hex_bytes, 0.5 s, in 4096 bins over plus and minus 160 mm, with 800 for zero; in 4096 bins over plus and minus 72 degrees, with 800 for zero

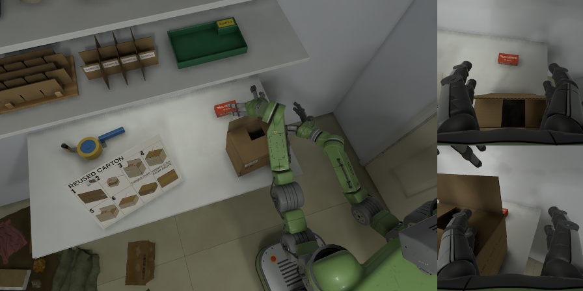R 323 1124 668, -68 22 70, 72 1 69, 126, tips 18 -74 146, 18 74 147, -18 74 147, -18 -74 146. L 133 1028 673, -28 72 63, 91 0 41, 126, tips 18 74 146, 18 -74 147, -18 -73 147, -18 74 147. Base. Camera 1335, 1 91 42, 100 -1 0

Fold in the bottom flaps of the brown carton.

8307FC7E380380B80600080080080080080080080080080080080080052B7EF74D80981C7FE000800800800800800800800800800800800800800800800
